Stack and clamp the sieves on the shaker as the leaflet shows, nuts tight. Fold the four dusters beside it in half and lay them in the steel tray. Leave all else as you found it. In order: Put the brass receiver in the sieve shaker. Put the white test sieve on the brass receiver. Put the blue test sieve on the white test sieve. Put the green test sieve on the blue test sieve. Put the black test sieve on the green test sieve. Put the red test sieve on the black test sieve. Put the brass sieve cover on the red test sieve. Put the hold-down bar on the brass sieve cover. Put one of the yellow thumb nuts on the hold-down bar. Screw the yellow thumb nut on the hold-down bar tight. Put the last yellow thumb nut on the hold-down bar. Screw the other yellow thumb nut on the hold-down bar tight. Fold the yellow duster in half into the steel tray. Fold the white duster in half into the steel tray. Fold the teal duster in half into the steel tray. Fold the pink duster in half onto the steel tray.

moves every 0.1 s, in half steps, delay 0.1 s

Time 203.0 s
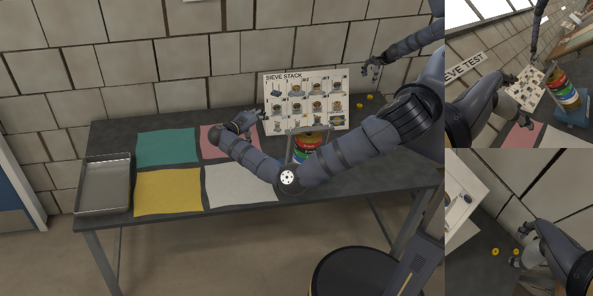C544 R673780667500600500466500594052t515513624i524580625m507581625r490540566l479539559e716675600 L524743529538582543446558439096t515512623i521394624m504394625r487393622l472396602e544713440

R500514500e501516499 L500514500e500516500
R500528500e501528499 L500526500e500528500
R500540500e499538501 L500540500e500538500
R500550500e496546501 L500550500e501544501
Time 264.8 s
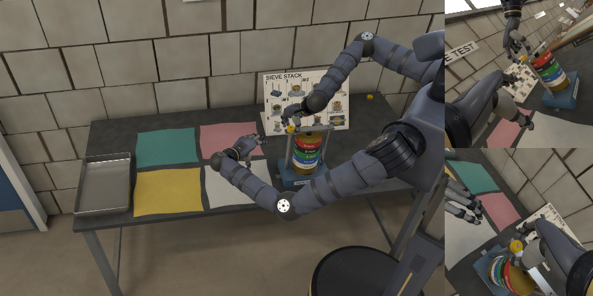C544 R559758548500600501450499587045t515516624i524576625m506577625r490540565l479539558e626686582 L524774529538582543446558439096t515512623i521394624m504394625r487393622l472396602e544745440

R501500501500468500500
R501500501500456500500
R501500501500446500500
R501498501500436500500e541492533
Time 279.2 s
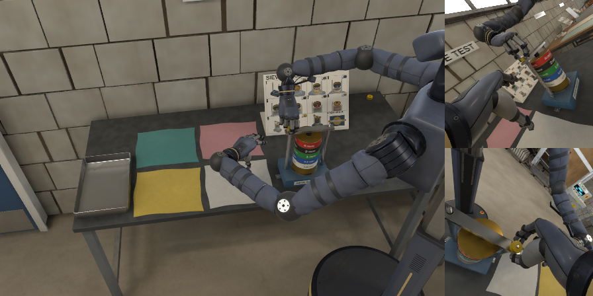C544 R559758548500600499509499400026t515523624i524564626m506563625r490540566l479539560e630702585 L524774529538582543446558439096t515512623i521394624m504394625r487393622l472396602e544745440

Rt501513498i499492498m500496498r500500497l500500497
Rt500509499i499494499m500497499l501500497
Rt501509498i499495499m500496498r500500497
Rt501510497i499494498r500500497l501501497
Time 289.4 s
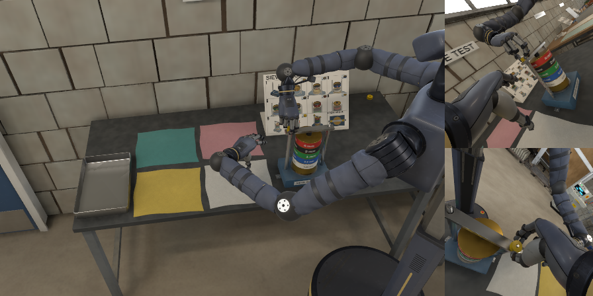C544 R559758548500600500510500400023t515527624i524565625m507564625r490540563l479539557e630702585 L524774529538582543446558439096t515512623i521394624m504394625r487393622l472396602e544745440

Rt500509498m499494498r500500497l501500497
Rt501511498i499495499
Rt501512497r500500497
R500500500500506500500t501513497i500494498m500493497r500500497l500500498
R500500500500514500500l500500498
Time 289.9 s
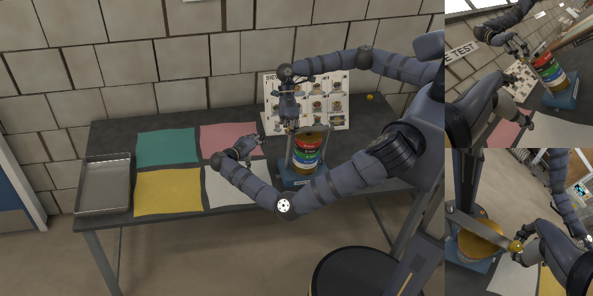C544 R559758548500600500509500400022t515527624i523565625m506564625r490540560l480539555e630702585 L524774529538582543446558439096t515512623i521394624m504394625r487393622l472396602e544745440

R500500500500526500500
R500500500500534500500t501512497i499495499m500494498r500501498l500501499
R500500500500542500500
R500500500499550501500e542490532
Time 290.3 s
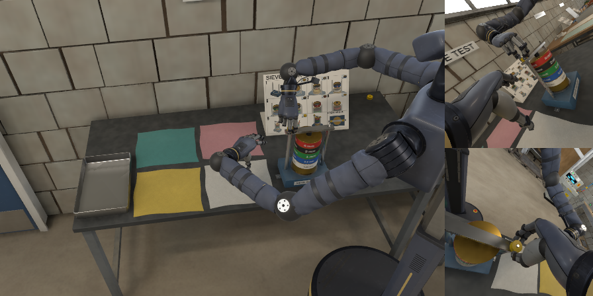C544 R559759548500600500488500401022t514527624i524564625m506563625r491540558l479539552e636702590 L524774529538582543446558439096t515512623i521394624m504394625r487393622l472396602e544745440

R500500500499552501500r499501499l500501499
R500500500500552500500
R500500500500554500500
R500500500500554500500t503513497i499494499r500502499l500501499e527466518
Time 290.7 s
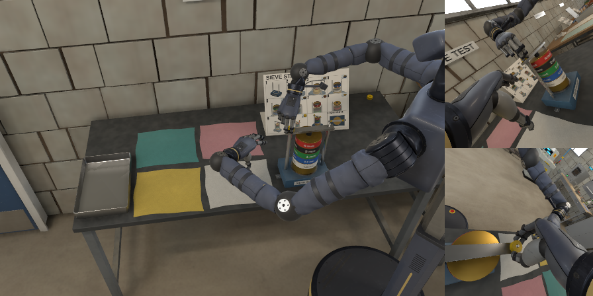C544 R559759548500600500450500414022t514527624i524564625m506563625r490541557l479541552e644699595 L524774529538582543446558439096t515512623i521394624m504394625r487393622l472396602e544745440

R500500500500554500500
R500500500500554500500m500493498
R500502500500554500500t503514497i499494498
R500502500500552500500
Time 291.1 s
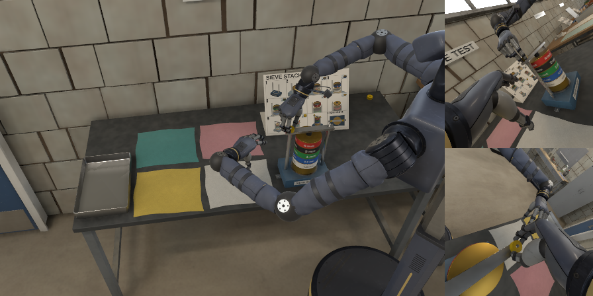C544 R559759549500600500419500441021t514527624i524564625m506563625r490543556l478542551e647689597 L524774529538582543446558439096t515512623i521394624m504394625r487393622l472396602e544745440

R500502500500552500500t502515496
R500502500499554499500t502516496i498493498m499492497
R501502499499554499500t503517495
R500502500500554500500
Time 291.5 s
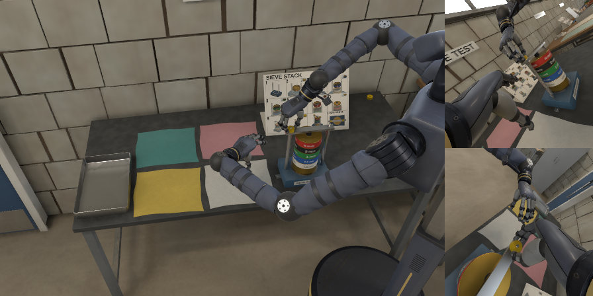C544 R559759549500600500404500472021t514527624i524564625m506563625r490543556l478542551e646682596 L524774529538582543446558439096t515512623i521394624m504394625r487393622l472396602e544745440

R500502500500556500500i499492497e481506490
R500500500500556500500
R499502501501554499500
R500502500501554499500
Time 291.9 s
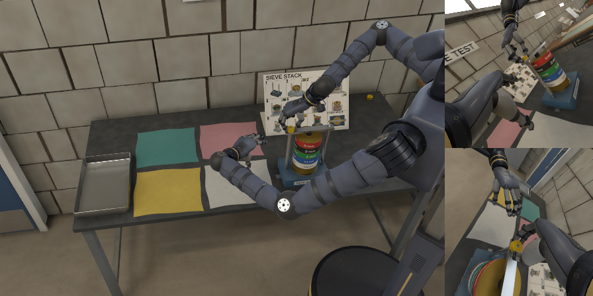C544 R559759549499600500402499518021t514528624i524564625m505563625r490543556l478542551e641683593 L524774529538582543446558439096t515512623i521394624m504394625r487393622l472396602e544744440

R500500500500554500500e464506475
R500502500500554500500
R500502500499554499500
R499502501499554499500e462506470
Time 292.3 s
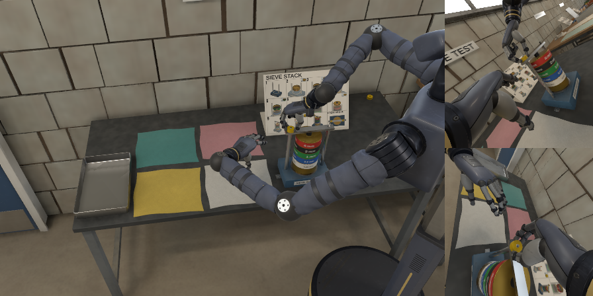C544 R559759549499600500417499555021t514528624i524564625m505563625r490543556l478542551e634685589 L524774529538582543446558439096t515512623i521394624m504394625r487393622l472396602e544745440

R499502501501552499500
R500500500501546499500
R500502500499536499500
R499502501499528499500
